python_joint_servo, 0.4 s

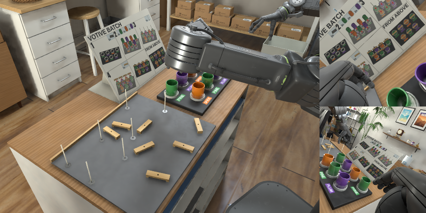R joints 82 72 -84 93 139 -52 -46, 520 -257 187, -3 44 -90, 59 73 34, 81, tips 13 -10 103, 18 89 104, 3 90 105, -11 90 102, -24 88 86. L joints 112 51 -118 111 60 -70 89, 555 234 154, 0 0 -100, -94 -35 0, 30, tips 12 -10 104, 12 -68 105, 5 -37 63, -8 -33 55, -18 -33 50. Torso joints 634. Base. Camera -129 807 662, 63 -46 -62, -59 -81 1
right.servo_j([1.433, 1.249, -1.469, 1.630, 2.418, -0.907, -0.799])
right.gripper.move(0.081)
right.move_thumb(0.013, -0.010, 0.103)
right.move_index(0.018, 0.089, 0.104)
right.move_middle(0.003, 0.090, 0.105)
right.move_ring(-0.011, 0.090, 0.102)
right.move_little(-0.024, 0.088, 0.086)
left.servo_j([1.949, 0.886, -2.054, 1.940, 1.055, -1.226, 1.547])
left.gripper.move(0.030)
left.move_thumb(0.012, -0.010, 0.104)
left.move_index(0.012, -0.068, 0.105)
left.move_middle(0.005, -0.037, 0.063)
left.move_ring(-0.008, -0.033, 0.055)
left.move_little(-0.018, -0.033, 0.050)
torso.move(0.634)
base.move(0.000, 0.000, 0.000)

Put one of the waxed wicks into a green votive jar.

right.servo_j([1.433, 1.247, -1.470, 1.628, 2.418, -0.908, -0.800])
left.servo_j([1.973, 1.192, -2.101, 2.095, 0.968, -1.195, 1.416])
left.gripper.move(0.006)
left.move_thumb(0.012, -0.026, 0.105)
left.move_index(0.013, -0.050, 0.105)
